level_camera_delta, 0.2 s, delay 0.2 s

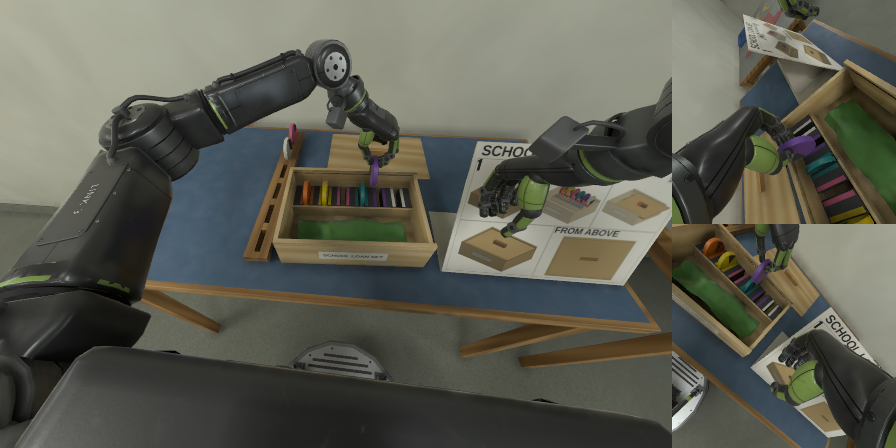R 264 292 221, 3 98 -21, -10 22 97, 34, tips 15 23 124, 21 71 125, 4 71 125, -13 72 122, -28 74 109. L 91 339 433, 1 99 11, -100 1 4, 7, tips 16 -38 123, 24 -60 124, 6 -60 124, -10 -43 56, -22 -42 51. Base. Camera 518, 0 81 59, 100 0 0

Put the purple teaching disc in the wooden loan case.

R499500500500500500501t500500500i500500500m500500500r500500500l500500500 L535541494501500499493t501485494i499508497m499507497r500500500l500500500 B500500500
